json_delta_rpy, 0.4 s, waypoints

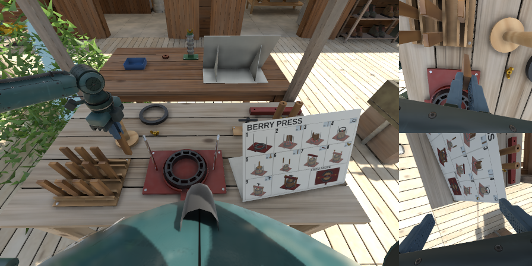R 337 -459 393, 35 1 -94, 93 7 35, 110. L 484 282 197, 0 0 -100, 99 -16 0, 11. Base. Head 0 49. Camera 108 0 628, 66 0 -75, 0 -100 0

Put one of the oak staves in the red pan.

{"right": {"position": {"x": 0.0, "y": 0.0, "z": 0.1}}, "left": {"position": {"x": 25.6, "y": -158.6, "z": 20.3}, "rotation": {"roll": -0.2, "pitch": 0.1, "yaw": -28.8}, "grip": 0.00}, "base": {"forward": 0.0, "left": -0.1, "turn_left": 0.0}}
